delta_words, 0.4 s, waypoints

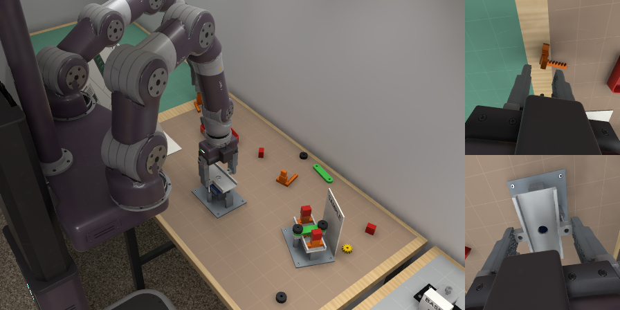R -28 912 991, 0 100 0, -80 0 -59, 82. L -113 918 1467, -1 100 0, 35 0 -94, 34. Base. Camera 1001, 1 65 76, 100 -1 0

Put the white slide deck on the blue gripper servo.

R down 8 tipaway 0 close 10 L right 0 B500500500
